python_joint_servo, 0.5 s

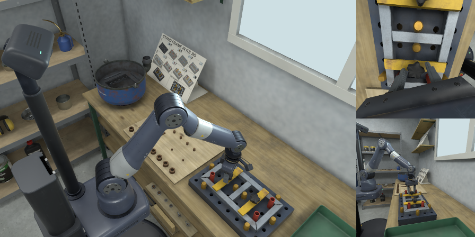R joints 25 44 80 0 55 -136, 506 -209 101, 0 0 -100, -93 -36 0, 51. Torso joints 463. Base. Camera -157 -660 1169, 46 56 -68, 78 -63 1
arm.servo_j([0.437, 0.772, 1.403, -0.004, 0.967, -2.378])
arm.gripper.move(0.051)
torso.move(0.463)
base.move(0.000, 0.000, 0.000)

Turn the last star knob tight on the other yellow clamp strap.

arm.servo_j([0.440, 0.771, 1.406, 0.001, 0.966, -2.787])
arm.gripper.move(0.011)
